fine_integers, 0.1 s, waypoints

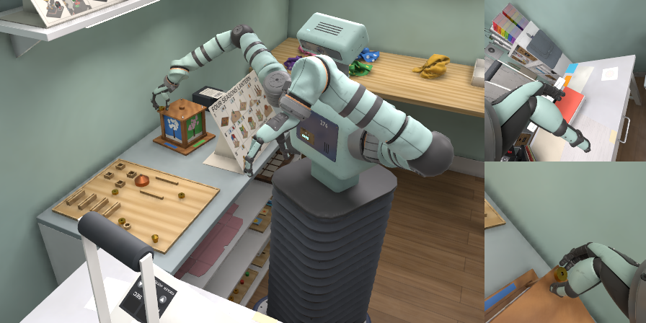R 280 -739 171, -1 1 -100, 57 -82 -1, 35, tips 12 16 105, 20 63 106, 5 63 105. L 470 260 512, 0 0 -100, -100 0 0, 81, tips 13 10 103, 18 -89 104, 3 -90 105. Base. Camera 952 886 1036, -46 -69 -55, -83 55 0
27990,-73949,17074,-29852,-9434,163,3469,1244,1563,10466,2025,6292,10559,539,6293,10518,47010,25966,51190,22208,-22220,32,8060,1269,1033,10331,1783,-8904,10426,341,-8953,10525,0,0,0

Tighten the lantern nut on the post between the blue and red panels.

28001,-74180,17171,-29406,-11016,69,2303,1242,2231,10466,2023,5735,10559,539,5818,10519,46992,25945,51212,22216,-22192,2,8060,1269,1032,10331,1783,-8904,10426,341,-8953,10525,-12,-4,0
